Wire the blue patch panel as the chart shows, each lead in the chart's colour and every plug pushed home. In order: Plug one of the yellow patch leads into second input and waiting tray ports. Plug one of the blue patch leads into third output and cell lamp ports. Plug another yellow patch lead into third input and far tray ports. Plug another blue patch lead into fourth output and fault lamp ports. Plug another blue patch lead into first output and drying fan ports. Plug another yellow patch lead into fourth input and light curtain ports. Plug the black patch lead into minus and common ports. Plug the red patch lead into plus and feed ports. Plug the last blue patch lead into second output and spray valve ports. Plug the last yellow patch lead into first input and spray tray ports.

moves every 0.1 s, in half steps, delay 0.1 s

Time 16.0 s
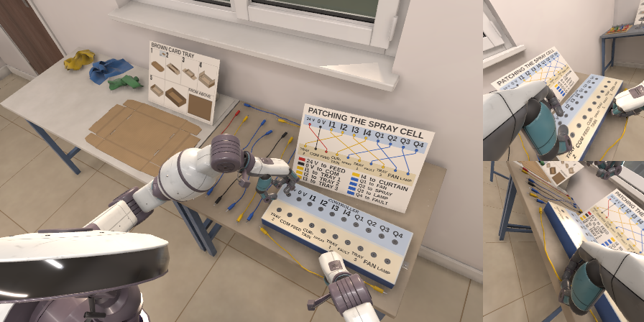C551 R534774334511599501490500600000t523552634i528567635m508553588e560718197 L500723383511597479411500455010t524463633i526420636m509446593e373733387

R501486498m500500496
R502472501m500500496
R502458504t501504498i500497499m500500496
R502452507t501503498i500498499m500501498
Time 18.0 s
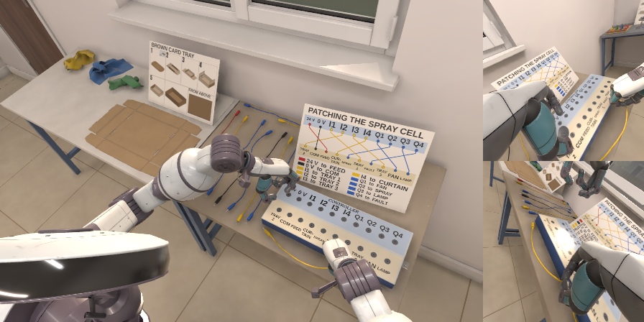C551 R536756338510600501490500599000t523551634i528567635m508554585e566714202 L500723383511597479411500455017t524468634i525415636m509446593e373733387

R524452532499498504500
R526442539499500504500
R527430542499500504500
R528420540498500506500
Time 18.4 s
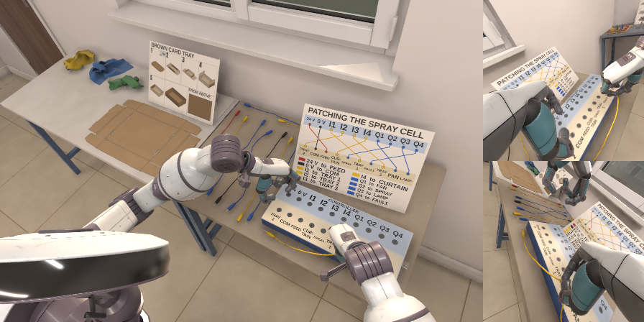C551 R542743345507600500489500599000t523551634i528567635m508554585e569713212 L500723383511597479411500455019t524470633i525414636m509446593e373733387

R527412537500498507500
R526406532500498507500
R522402524499500509500 L503500500
R519398519499500509500 L506500499
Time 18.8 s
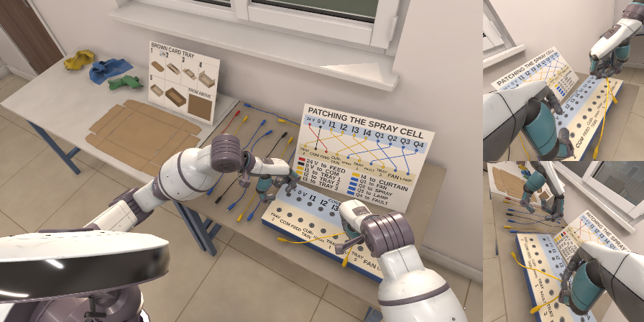C551 R547723352501600500488500599000t523551634i528567635m508554585e574709223 L500723383511597479411500455019t524470633i525414636m509446593e373733387

R517396515499498509500 L514502495
R517394515499498509500 L524502490
R515396513497498510500 L538504485
R516396512497498510500 L549506484
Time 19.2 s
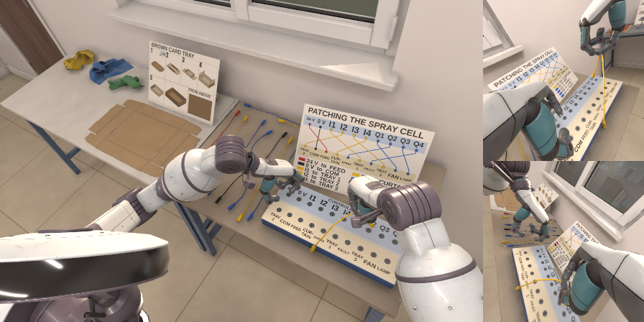C551 R550701355494600499487501599000t523551634i528567635m508554585e578702234 L505724381511597479411500455019t524470633i525414636m509446593e378733387

R518394513499500512500 L560506482
R516396512498500513500 L571506477
R515404511498498513500 L576508474
R513414509499498512500 L576508474
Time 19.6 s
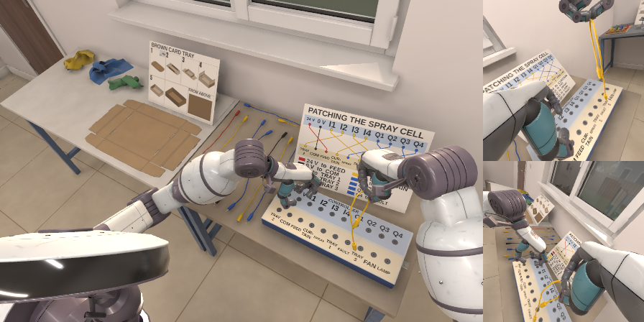C551 R553679357485599497486501599000t523551634i528567635m508554585e581695246 L519726376511597478411500455019t524470633i525414636m509446593e393734385

R512430507499498512500 L572506476
R509444504499498512500 L565506478
R506460502499498509500 L553506482
R503474502498500506500 L542504486
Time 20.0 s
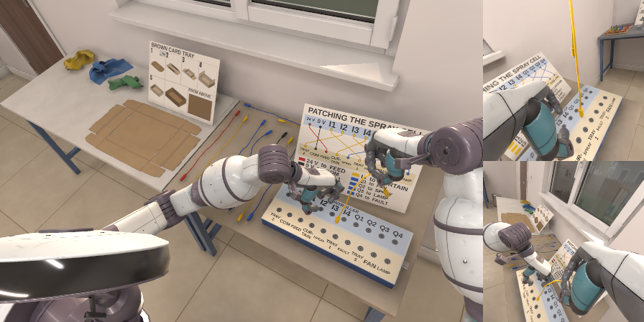C551 R554667358478598496485500599000t523551634i528567635m508554585e582691252 L532727372510597479411500455019t524470633i525414636m509446593e403734383

R502486501499500504500 L529502491
L519502494
L510502497
hold
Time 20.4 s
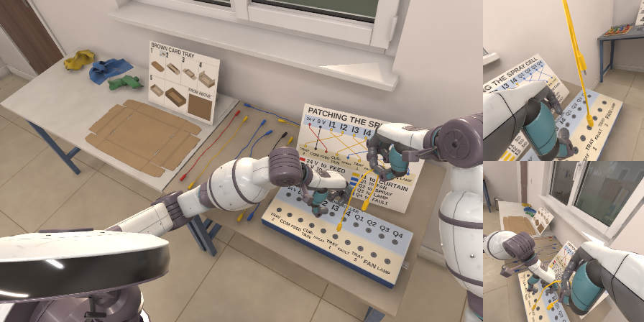C551 R555664358476597496484500599000t523551634i528567635m508554585e582689254 L538727370511597479411500455019t524470633i525414636m509446593e410734382

hold
hold
hold
hold
